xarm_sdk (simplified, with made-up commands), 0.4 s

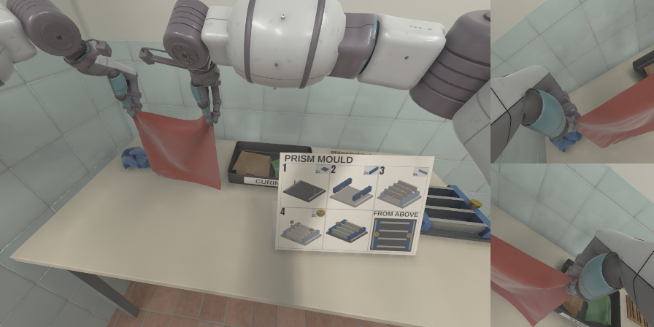R 735 169 320, 0 0 -100, 100 -2 0, 0, tips 22 53 153, 30 66 156, 6 61 154. L 738 407 333, 0 0 -100, -100 1 0, 0, tips 20 -53 153, 29 -65 156, 5 -62 154. Base. Head 6 40. Camera 210 8 590, 76 7 -64, 10 -100 0
right.set_servo_cartesian([735.2, 168.6, 320.0, -179.8, -0.2, 89.0])
right.set_gripper_position(0)
right.move_thumb(21.7, 53.0, 153.4)
right.move_index(30.3, 66.4, 155.9)
right.move_middle(5.5, 61.4, 153.9)
left.set_servo_cartesian([737.9, 407.4, 332.6, 179.8, -0.2, -90.4])
left.set_gripper_position(0)
left.move_thumb(19.7, -52.8, 152.9)
left.move_index(29.5, -65.0, 155.6)
left.move_middle(5.3, -61.9, 153.8)
base.move(0.0, 0.0, 0.0)
head.move(5.6, 40.1)

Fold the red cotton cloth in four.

right.set_servo_cartesian([742.6, 171.0, 318.5, -179.9, -0.2, 89.0])
right.move_thumb(24.6, 80.5, 141.5)
right.move_index(28.7, 45.1, 146.9)
right.move_middle(6.8, 55.0, 150.2)
left.set_servo_cartesian([745.6, 411.3, 331.1, 179.8, -0.2, -90.3])
left.move_thumb(24.7, -79.8, 141.2)
left.move_index(29.0, -43.5, 145.7)
left.move_middle(6.7, -55.1, 149.4)
base.move(0.1, 0.0, 0.0)
